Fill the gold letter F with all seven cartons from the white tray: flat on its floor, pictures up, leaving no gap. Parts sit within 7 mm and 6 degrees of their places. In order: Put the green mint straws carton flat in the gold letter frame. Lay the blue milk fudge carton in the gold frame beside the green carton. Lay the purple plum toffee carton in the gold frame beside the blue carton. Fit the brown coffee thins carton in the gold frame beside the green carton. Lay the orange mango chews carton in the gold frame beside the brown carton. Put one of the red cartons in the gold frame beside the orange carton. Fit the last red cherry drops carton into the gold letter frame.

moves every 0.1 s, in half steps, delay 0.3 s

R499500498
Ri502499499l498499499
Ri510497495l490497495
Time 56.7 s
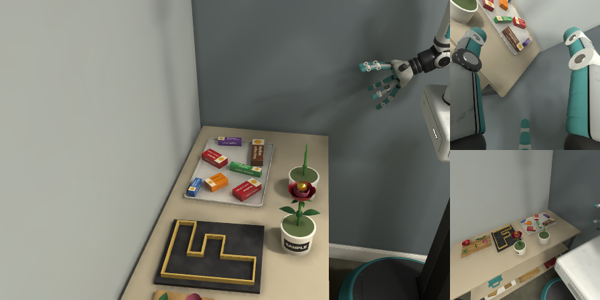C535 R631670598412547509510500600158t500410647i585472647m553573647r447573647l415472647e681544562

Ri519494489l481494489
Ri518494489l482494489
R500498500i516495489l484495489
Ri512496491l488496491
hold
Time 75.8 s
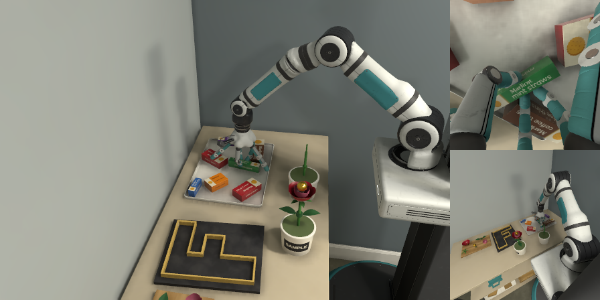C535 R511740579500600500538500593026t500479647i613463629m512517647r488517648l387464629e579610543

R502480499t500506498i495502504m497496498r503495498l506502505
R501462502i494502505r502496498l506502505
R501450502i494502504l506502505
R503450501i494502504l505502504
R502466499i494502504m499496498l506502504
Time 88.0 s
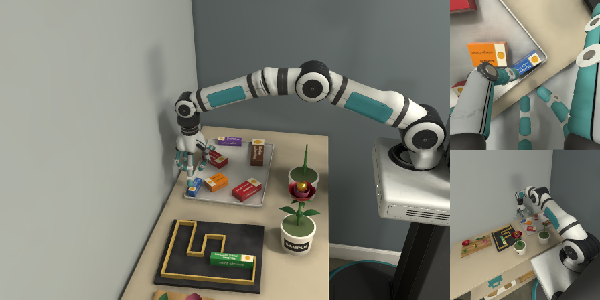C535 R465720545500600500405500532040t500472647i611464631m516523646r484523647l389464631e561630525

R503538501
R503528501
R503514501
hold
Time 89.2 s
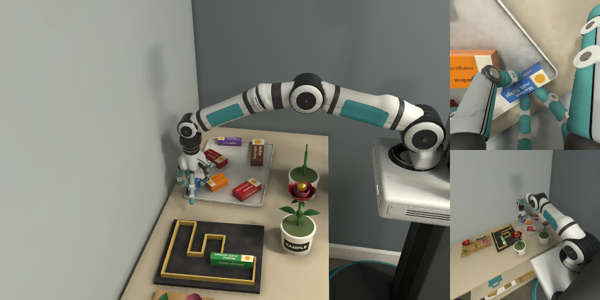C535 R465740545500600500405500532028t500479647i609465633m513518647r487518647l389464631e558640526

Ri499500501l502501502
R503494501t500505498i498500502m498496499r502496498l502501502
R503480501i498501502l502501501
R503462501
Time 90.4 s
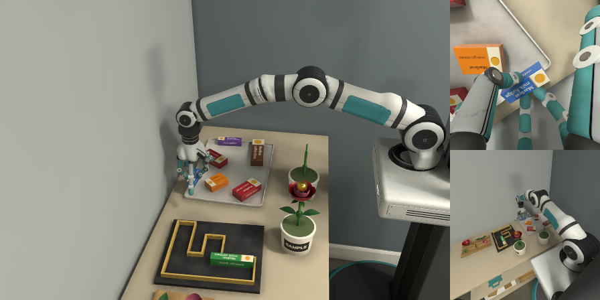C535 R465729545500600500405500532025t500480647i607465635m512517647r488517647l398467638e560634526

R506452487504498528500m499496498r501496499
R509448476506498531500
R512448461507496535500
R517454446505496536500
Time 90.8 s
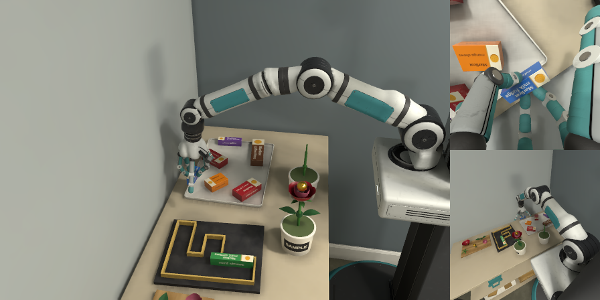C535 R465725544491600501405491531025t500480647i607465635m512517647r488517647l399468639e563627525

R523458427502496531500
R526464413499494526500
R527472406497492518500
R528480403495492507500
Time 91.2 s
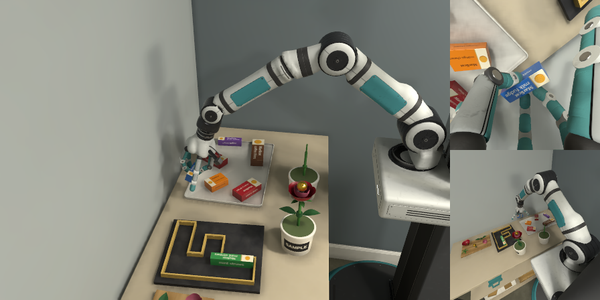C535 R467715534465594505410465528025t500480647i607465635m512516647r488516647l399468639e574607520

R528488401494492501500
R530494400495490499500
R533500400494492497500
R534504402494492494500
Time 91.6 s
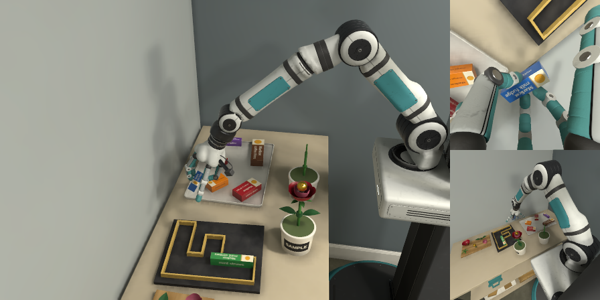C535 R472709513455589501413456524025t500480647i607465635m512516647r488516647l399468639e584596512

R533510405495492487500
R532518408496492477500m500496498r500496498
R528526420499492470500
R523530436503494466500
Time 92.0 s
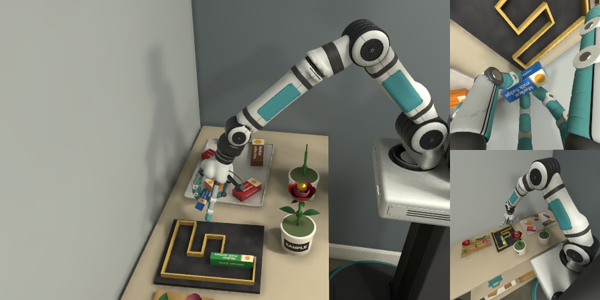C535 R478710491458591495411460520025t500480647i607465635m512516647r488516647l399468639e587594504

R519536452505496465500
R515540466505496465500
R509542479505496469500
R504538491503498477500
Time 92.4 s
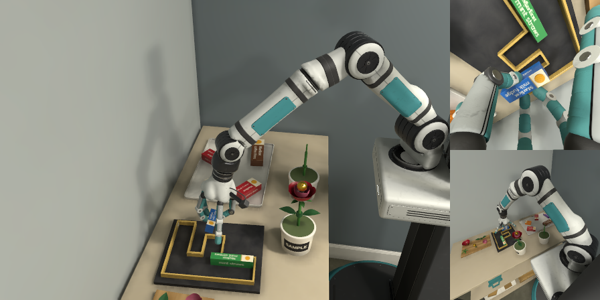C535 R484716476477597494404478516025t500480647i607465635m512516646r488516647l399468639e582599497

R503524498503498489500
hold
hold
hold
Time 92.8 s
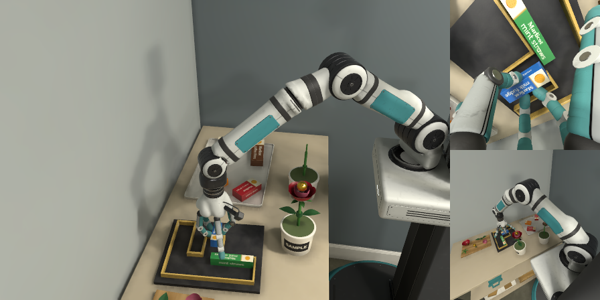C535 R486726470501600498401501513025t500480647i607465635m512516646r488516647l399468639e572611492

R501508502499500498500
R501518502500500496500
R501520502
R501516502
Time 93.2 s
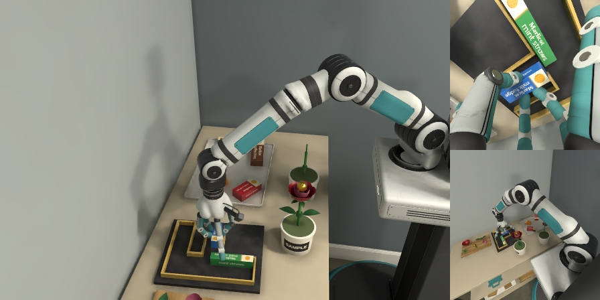C535 R486726470501600498401501513025t500480647i607465635m512516646r488516647l399468639e572612492

R503514501
R502516499
R502522499
R503524501
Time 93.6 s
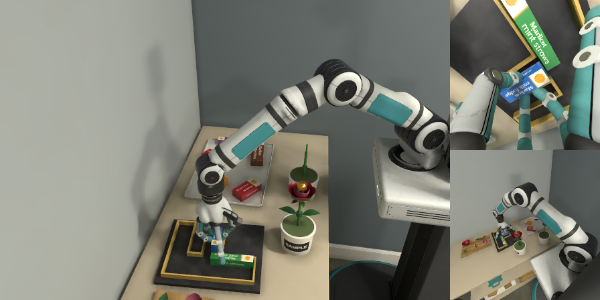C535 R486731470503600498401503513025t500480647i607465635m512516646r488516647l399468639e570615492

R503520501
R503514501t500504498m500498499r500497499
Rt500501500m500499500r500499500
R501500502t500499500m500501500r500501500
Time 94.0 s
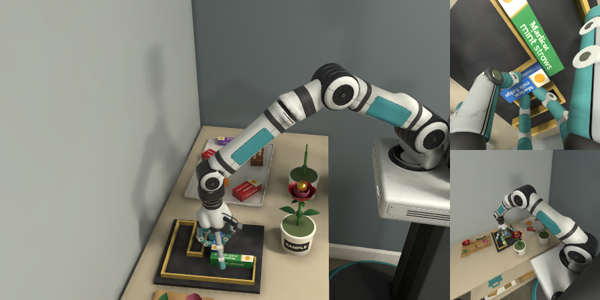C535 R486736470503600498401503513025t500480647i607465635m512516646r488516647l399468639e568617491

Rr499501500
Rt500499500m501501500
Rr499501500
Rt500497500m502502500r498503500
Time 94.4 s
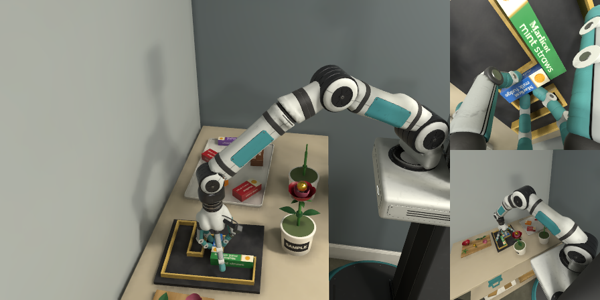C535 R486738470503600498401503513026t500479648i607465635m512517646r488517647l399468639e567618491

Rt500496500m503503500r497503500
R503498501i501500499m502502500r498503500l497499498
Rt500498499i504499497m501502500l493497495
Rt500500499i505498495l491497493
Ri505498496l492497493
Ri504499497
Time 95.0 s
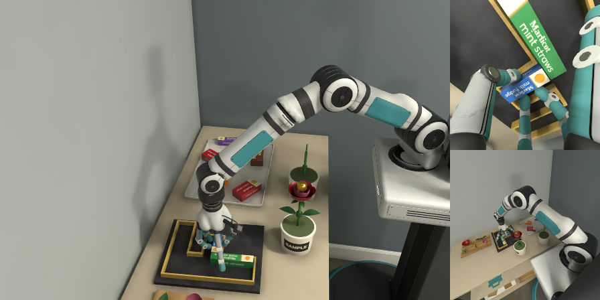C535 R486738470503600498401503513034t500474647i606465635m515520646r485520647l398467639e567619491

Rl497499497
Rl497499497
hold
Rl496499496
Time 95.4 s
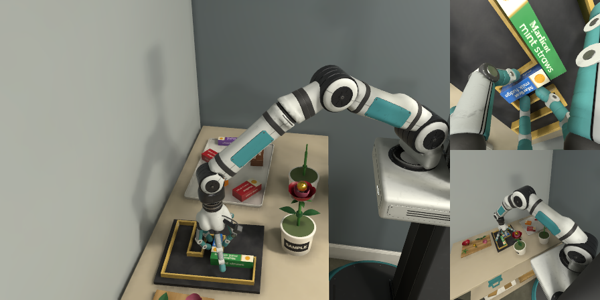C535 R486738470503600498401503513035t500474647i611464631m515521646r485521647l390464632e567619491

R504484502
R502462503
R501442509499498505500t500497500m503503500r498503500
R499436522497498511500t500493500m505506500r496506500
R497438539497498518500t500490500m506508500r494508500
R496444558497498527500t500489500m507509500r493509500
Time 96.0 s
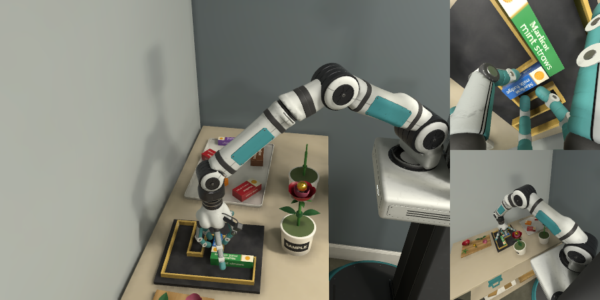C535 R486734470503600498401503513035t500474647i612464630m515521646r485521647l389464631e569617491

R495452572497496534500t500489500m507510500r493510500
R498460584498496536500t500489500m507510500r493510500
R500466592501496534500t500489500m507510500r493510500
R500472597506496531500t500489500m507510500r493510500
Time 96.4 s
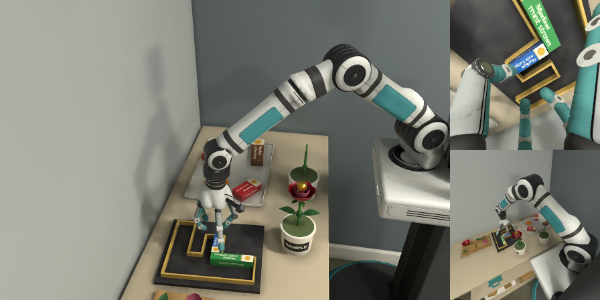C535 R485722478489599496401489511054t500464647i612464630m521528646r480528647l389464631e577604497

R501476601509496527500t500489500m507510500r493510500
R504480604510496522500t500488500m507510500r493510500
R505484605512496514500t500488500m507510500r493510500
R504486604513496506500t500489500m507509500r493509500
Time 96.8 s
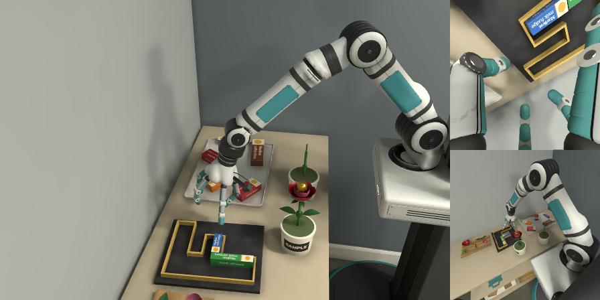C535 R483714497464593496407465508082t500451647i612464630m529539646r471540647l389464631e587594505

R504488604514498504500
R507490604514498501500
R510492605513496499500
R510492605513496499500
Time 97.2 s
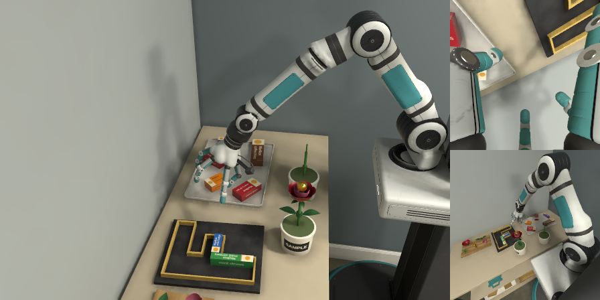C535 R483711520454589502411454501111t500436647i612464630m537551647r463551647l389464631e591591513

R511494607513496499500
R512498606512498497500
R514500605512498497500
R514500605512496497500
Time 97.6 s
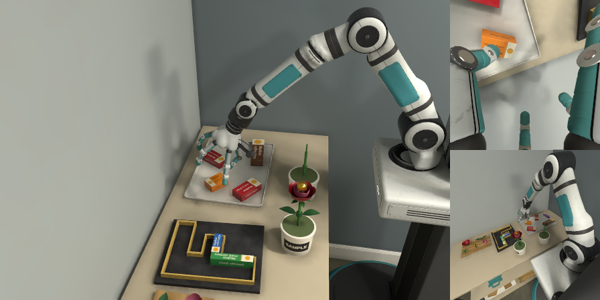C535 R484709543454588509411454494118t500433647i612464630m540554647r461554647l389464631e592591520

R516500604510496494500
R516502604508498486500
R516506604505498481500
R516506604500496477500
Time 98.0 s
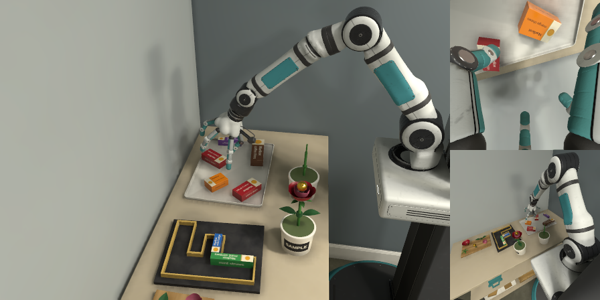C535 R487709566455588516411457487118t500433647i612464630m540554647r460554647l389464631e592593528

R519508602496496472500
R521512601492496470500
R523516595488496470500
R525522587485496470500
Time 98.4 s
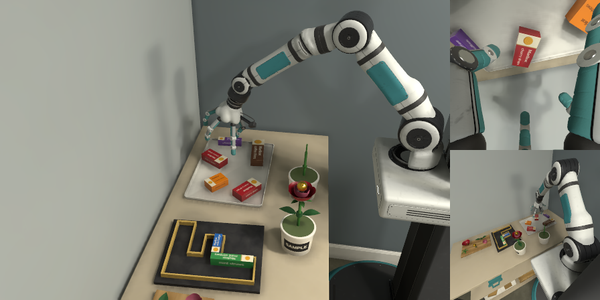C535 R490711588467593517406470483118t500433647i612464630m540554647r460554647l389464631e588599538

R522526570484496472500
R518532547488498479500
R512526525492498486500
R508512509
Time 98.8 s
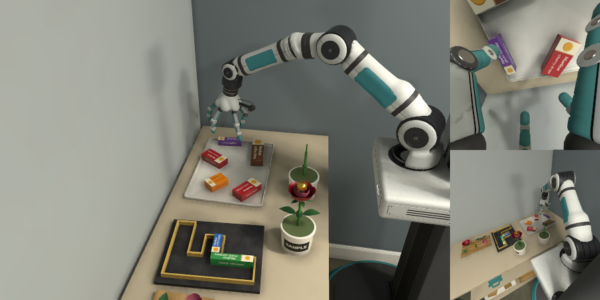C535 R495715609489599507402490481118t500433647i612464630m540554647r460554647l389464631e581614551

hold
hold
R501498497500500500500
hold
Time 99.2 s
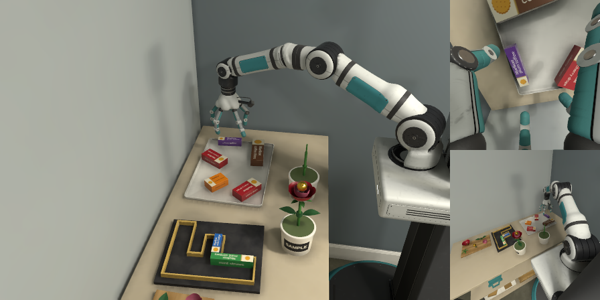C535 R498720616500600500402500480118t500433647i612464630m540554647r460554647l389464631e577627558

hold
hold
hold
hold
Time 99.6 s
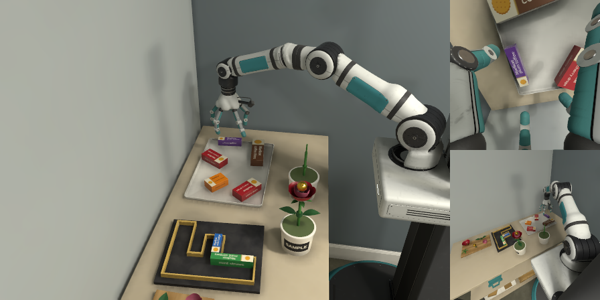C535 R498720616500600500402500480118t500433647i612464630m540554647r460554647l389464631e577628558

R501496497
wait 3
R503522498
R503546498
R502558499
R503556501
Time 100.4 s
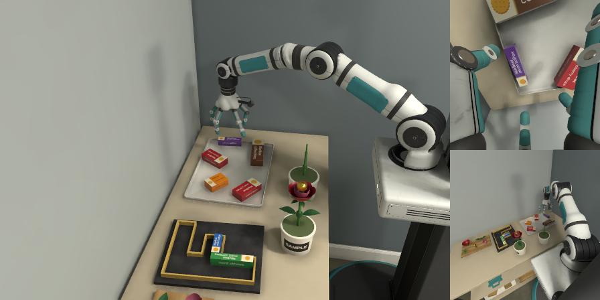C535 R498720616500600500402500480118t500433647i612464630m540554647r460554647l389464631e577627558

R503550501
R502542499
R501532497
R502524499
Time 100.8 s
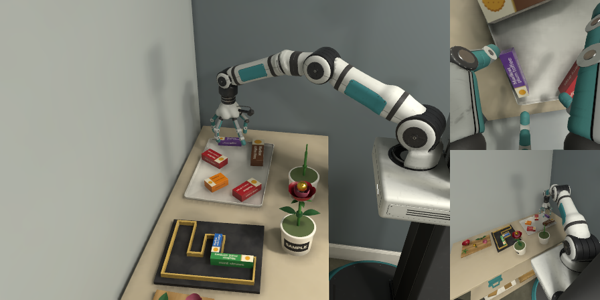C535 R498732616500600500402500480118t500433647i612464630m540554647r460554647l389464631e575633559

R502512499
hold
hold
Rt500504500m499499500r501499500l498499498
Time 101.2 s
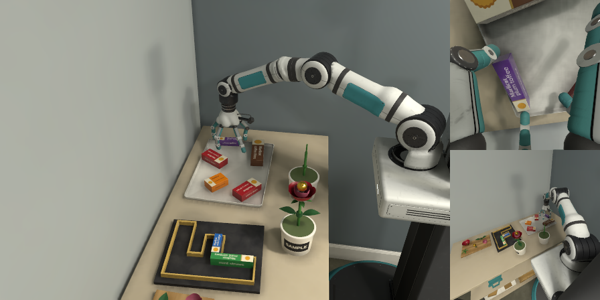C535 R498740616500600500402500480118t500433647i612464630m540554647r460554647l389464631e574637560

Rt500507500m497496500r503497500
Rm495493500r505494500
Rm497496500r506492500
Rt500505500m497496500r502496500
Rt500496500m499500500r499500500
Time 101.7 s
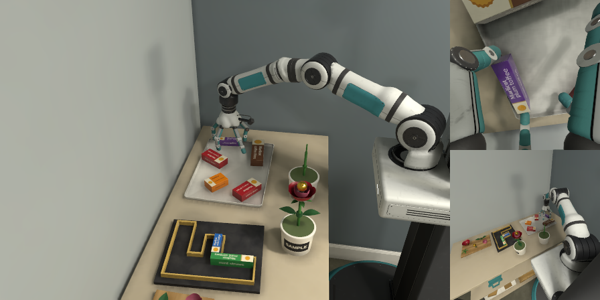C535 R498740616500600500402500480114t500436647i612464630m539553647r461553647l389464631e574637560

Rt500501500i500499500m498497500r501498500l500500499
Ri497501503m498497500r502496500l503501503
R502496499t500504500i495501504m497495500r504495500l505501504
R502480499t500505500i494502505m497496500l504501503
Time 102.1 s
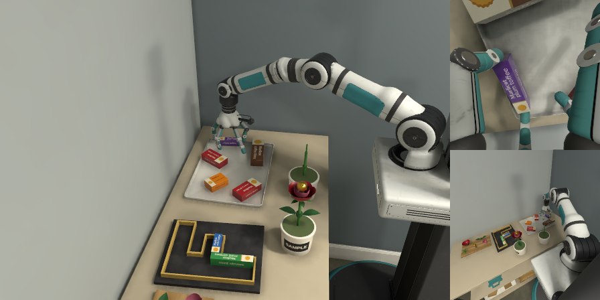C535 R498740616500600500402500480106t500438647i612464631m535548647r464550647l388464630e574637560

R502462499r503495500l503501503
R502450499t500505500i495502504m498498500l504502503
R503450498t500505500i495502503m498498500r503493500l505502504
R503466498r503493499l504501503
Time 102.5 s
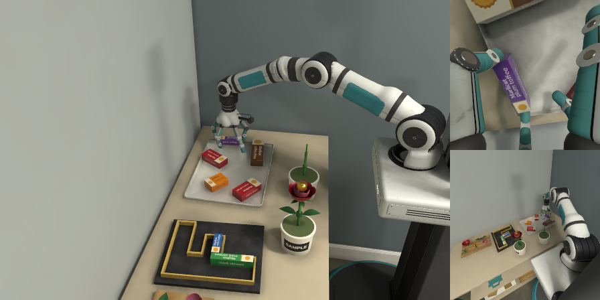C535 R498737616500600500402500480101t500439647i606465635m532544647r466549647l394465635e574636560

R502488499i497501502l503501502
Ri496501503
hold
R502494499501502502500r502493500l502500501
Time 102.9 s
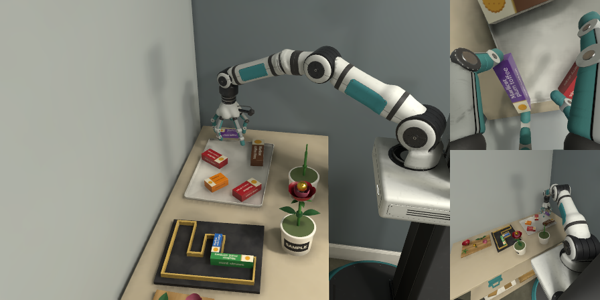C535 R499730616500600500402500480099t500439647i601467639m530542647r466548647l398467639e576631559

R501478495504504507500
R496462486508508514500
R487450466512514521500l502501501
R481446446515518526500
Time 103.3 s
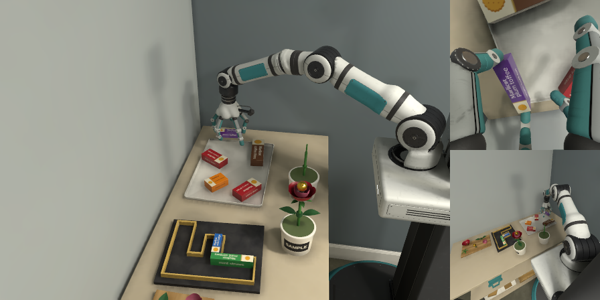C535 R498729616500600500402500481098t500439647i598468641m530542647r466548647l400468640e576631559

R479452431514520529500
R478464422510520529500
R477472416505522529500
R477476412502522531500
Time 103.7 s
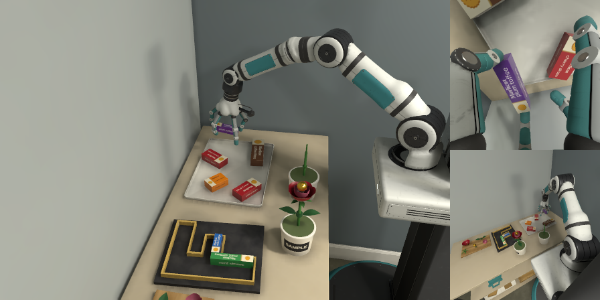C535 R494719608483598511402484491099t500439647i597468641m530542647r465548647l403468641e581615551

R478480406496522530500
R479482404490524527500
R479484399485526522500
R480486396480526518500
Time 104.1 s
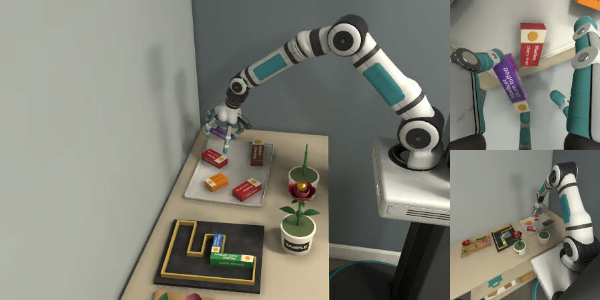C535 R488713589464591519408462506098t500439647i597468641m530542647r465548647l403469641e586601539

R481488395477526513500
R481490395475528510500
R483494394473528509500
R483494394473526509500
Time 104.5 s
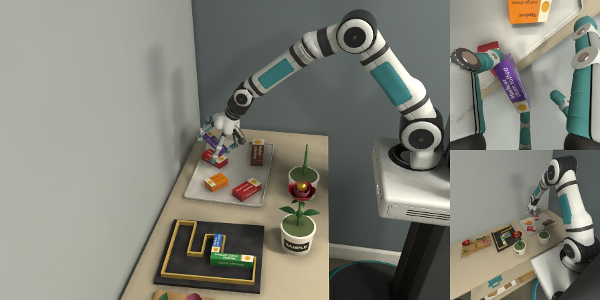C535 R483710567453587517418450529098t500439647i597468641m530542647r465548647l403469641e589595529

R486496395473526506500
R486498395472526504500
R487500397472526504500
R489500396474526503500
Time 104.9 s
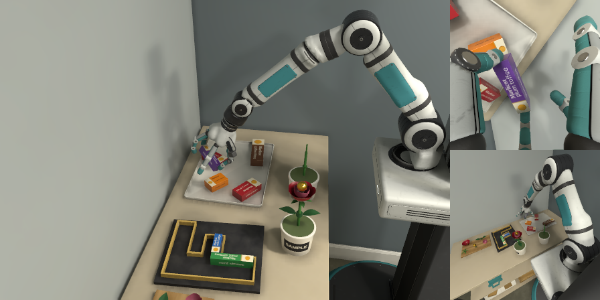C535 R479709543451587510430454555098t500439647i597468641m530542647r465548647l403469641e589593521

R489502393474526499500
R491504392474526494500
R494508397475526489500
R493508400478526482500
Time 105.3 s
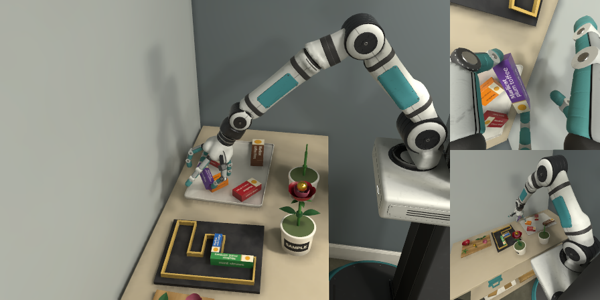C535 R476709520451587504445465576099t500439647i597468641m530542647r465548647l403469641e588593514

R495510404483524478500
R497512407485522474500
R500516412489520472500
R500520417494520469500
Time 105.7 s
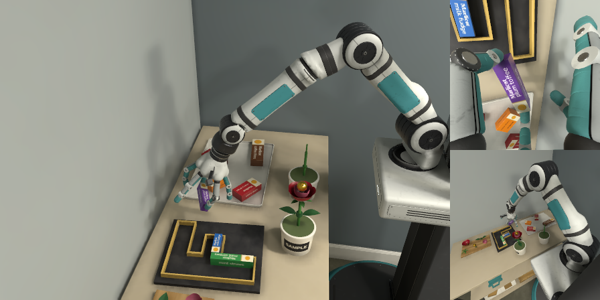C535 R474712497460592498459484590099t500439647i597468641m530542647r465548647l403469641e584596506

R503530422498520469500
R505538433501518469500
R505542453501516474500
R506542474501512478500
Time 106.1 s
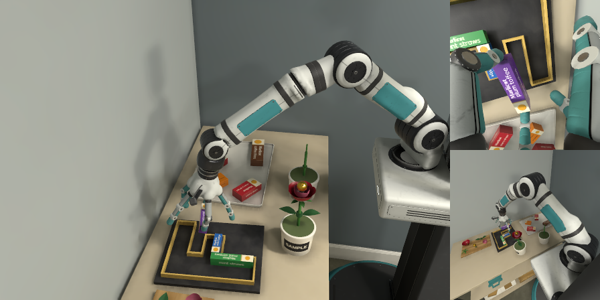C535 R474716477481598497473498596099t500439647i597468641m530542647r465548647l403469641e576605497

R507526492
hold
R503496501500500500500
hold
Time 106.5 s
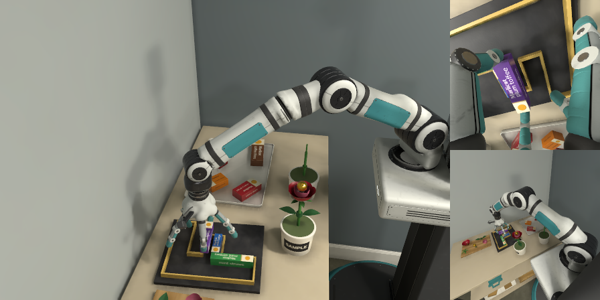C535 R475726468499600500483500599098t500439647i597468641m530542647r465548647l403469641e567619491

hold
hold
hold
R502496503
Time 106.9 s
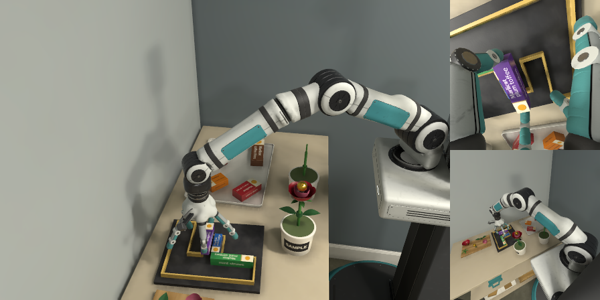C535 R476726468500600500483500599098t500439647i597468641m530542647r465548647l403469641e566621491

R500496504
hold
hold
R504496502
hold
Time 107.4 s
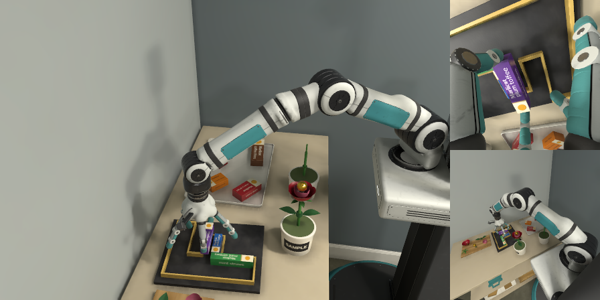C535 R475726468500600500483500599098t500439647i597468641m530542647r465548647l403469641e566621491

R503502501
R503512501499498498500
R503518501
R501518502
R504516502498500501500
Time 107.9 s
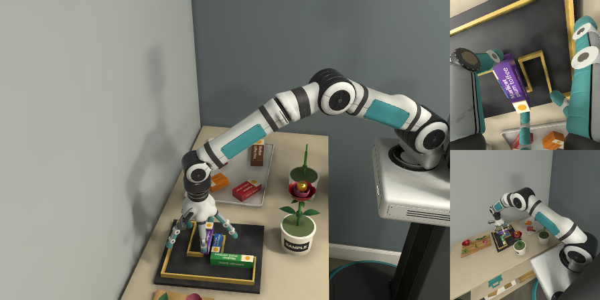C535 R475726469500600500483500599098t500439647i597468641m530542647r465548647l403469641e566621491

R507516500
R505518501
R503522501
R503522501
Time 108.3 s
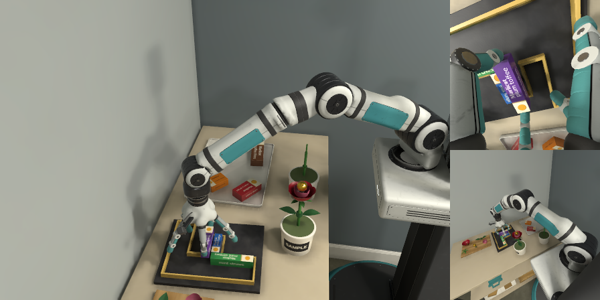C535 R475731468500600499482501598098t500439647i597468641m530542647r465548647l403469641e565623491

R503518501
R504510502t500503500r501497500
R501502502t500499500r500500501
R501498502m500501500r500501500
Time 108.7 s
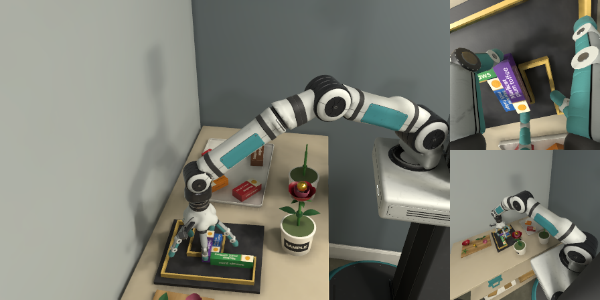C535 R476736468500600499482501598098t500439647i597468641m530542647r465548647l403469641e564625490

Rt500499500m501501500
Rt500499500m501502500r499500500
R503498501t500498500m502502500r499501500
Rt500495500i501500499m504505500r497504500l499500499
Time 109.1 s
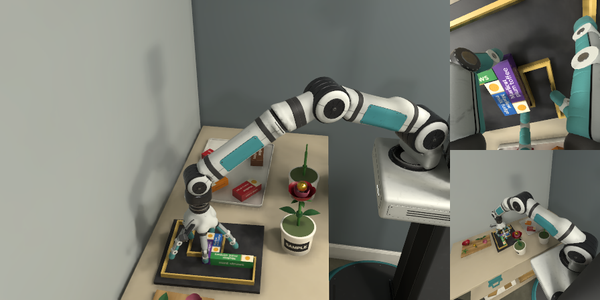C535 R476737468500600499482501598100t500438647i597468641m530542647r464550647l403469641e563626490

Rt500495500i508497494m506508500r497505500l492497495
Rt500497500i511496492m507509500r497503500l489496492
Ri512496491r499501500l489496492
Rt500501500i509498493l492497493
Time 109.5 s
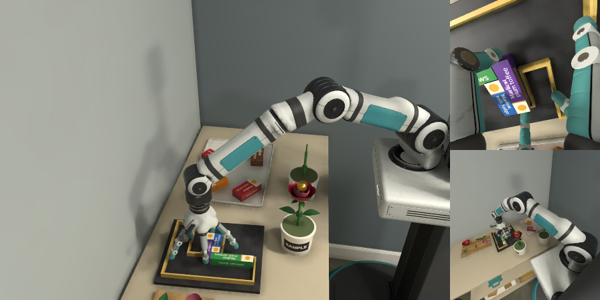C535 R476738468500600499482501598105t500436647i597468641m532544647r463551647l403469641e563626490

Ri505499495l494498495
Ri503499497
hold
hold
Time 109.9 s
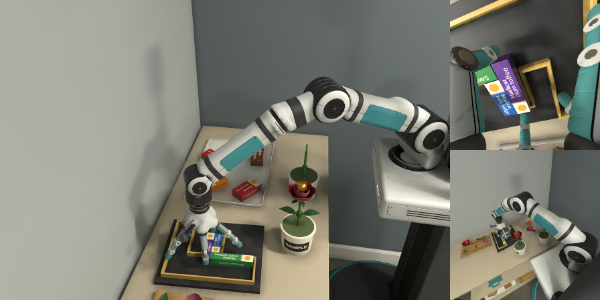C535 R476738468500600499482501598116t500433647i608464633m538552647r461554647l392465634e563626490

R502472503
R503446505t500502500m499499500
R504436511499496510500t500505500m497496500r502497500
R506442522497492518500t500508500m495493500r504494500
